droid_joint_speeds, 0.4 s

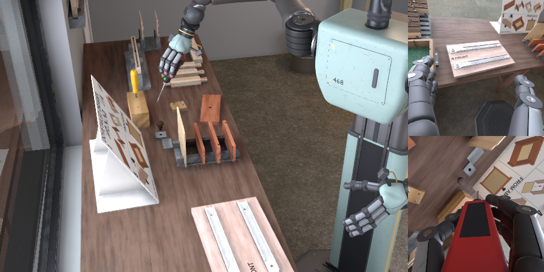R joints 82 135 -84 104 -62 12 48, 204 -729 256, 45 -13 -88, 87 29 40, 36, tips 0 -25 144, 23 24 147, 0 29 146, -23 27 146. L joints -16 47 23 138 -67 3 157, 418 184 251, 46 -75 -48, -81 -57 12, 126, tips 0 76 145, 23 -74 147, 0 -74 147, -23 -74 147. Torso joints 784. Base. Camera 1474 696 1204, -60 -59 -55, -69 72 -2

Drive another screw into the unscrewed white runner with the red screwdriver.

[-0.56, -0.35, 0.01, -0.83, -0.30, 0.26, -0.44, 0.83, 0.000, 0.000, 0.000, 0.000, 0.000, 0.000, 0.000, 0.000, 0.000, 0.000, 0.000, 0.000, 0.00, 0.00, 0.00, 0.00, 0.00, 0.00, 0.01, 0.00, 0.000, 0.000, 0.000, 0.000, 0.000, 0.000, 0.000, 0.000, 0.000, 0.000, 0.000, 0.000, -0.002, 0.000, 0.000, 0.000]
